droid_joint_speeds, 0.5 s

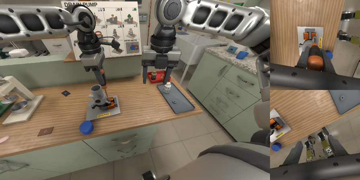R joints 109 54 -88 121 109 -99 92, 352 -197 252, 0 0 -100, -40 -91 0, 68. L joints 109 11 -100 78 -69 87 139, 467 -3 228, -1 -4 -100, -96 28 0, 29. Torso joints 452. Base. Head -20 44. Camera 117 -28 469, 68 -25 -69, -34 -94 0

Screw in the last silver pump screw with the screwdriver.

[0.00, 0.00, 0.00, 0.00, 0.00, 0.00, 0.00, 0.39, -0.12, -0.02, 0.17, -0.05, -0.14, 0.19, -1.94, 1.00, 0.000, 0.000, 0.000, 0.000, 0.00, 0.00]
